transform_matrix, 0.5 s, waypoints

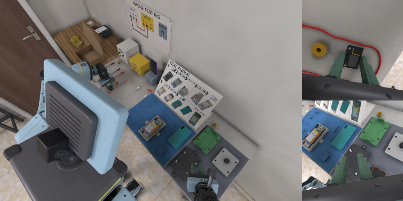R 370 -370 208, 58 40 -71, 57 -82 0, 22. L 501 477 10, 0 0 -100, -100 7 0, 33. Base. Camera 191 -296 945, 38 37 -85, 64 -77 -5
right matrix: 0.580 0.570 0.581 0.370 0.404 -0.821 0.402 -0.370 0.707 0.002 -0.707 0.208; gripper: 0.022
left matrix: -0.071 -0.997 0.002 0.501 -0.997 0.071 -0.004 0.477 0.004 -0.002 -1.000 0.010; gripper: 0.033
base: 0.000 0.000 0.000

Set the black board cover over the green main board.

right matrix: 0.575 0.576 0.581 0.370 0.406 -0.817 0.409 -0.370 0.710 0.000 -0.704 0.208
left matrix: -0.071 -0.997 0.002 0.502 -0.997 0.071 -0.006 0.434 0.006 -0.003 -1.000 0.042; gripper: 0.032
